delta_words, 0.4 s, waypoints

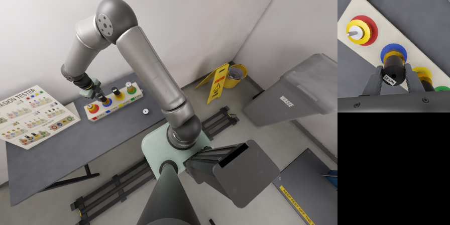R -427 620 353, 0 100 0, 21 0 98, 37. Base. Camera 756, 0 93 37, 100 0 0

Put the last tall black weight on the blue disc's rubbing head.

R right 0 tipaway 0 open 16 B500501500
